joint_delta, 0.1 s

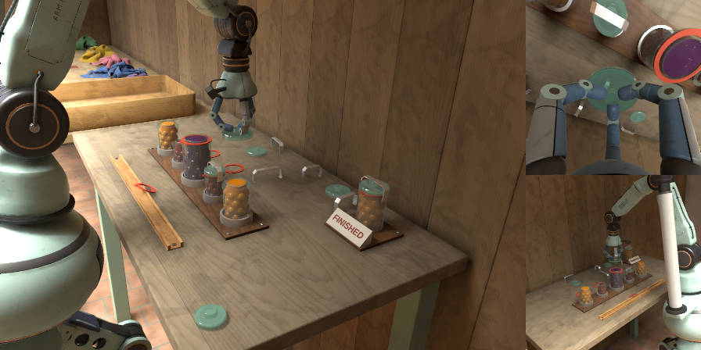R joints -8 9 113 -2 48 -77, 402 55 148, 1 0 -100, 7 100 0, 17, tips 0 -18 132, 14 8 131, -13 7 132. Torso joints 216. Base. Camera -39 -840 491, 45 79 -42, 87 -49 2

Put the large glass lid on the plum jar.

R445454550491502560485t500505497i492496495m509495495
